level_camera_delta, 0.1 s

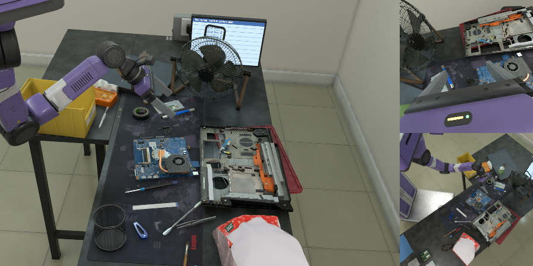R -38 890 1283, 69 71 12, 14 3 -99, 110. Camera 1020, 5 62 78, 100 -7 0

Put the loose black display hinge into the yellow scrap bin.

R483517514497490501500
